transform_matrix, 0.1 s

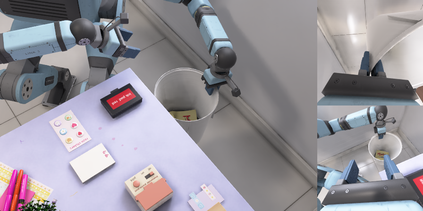R 248 341 840, -39 71 -58, 88 48 0, 66. L 179 634 570, 8 -13 -99, 53 -83 15, 10. Camera 1032 519 1724, -54 -5 -84, -15 99 3
right matrix: -0.281 0.876 -0.393 0.248 0.509 0.483 0.713 0.341 0.814 0.000 -0.581 0.840; gripper: 0.066
left matrix: 0.842 0.534 0.079 0.179 0.540 -0.832 -0.127 0.634 -0.002 0.149 -0.989 0.570; gripper: 0.010

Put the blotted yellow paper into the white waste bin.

right matrix: -0.288 0.882 -0.374 0.254 0.537 0.472 0.699 0.327 0.793 0.000 -0.609 0.851
left matrix: 0.797 0.597 0.093 0.189 0.604 -0.786 -0.132 0.667 -0.006 0.162 -0.987 0.530; gripper: 0.000
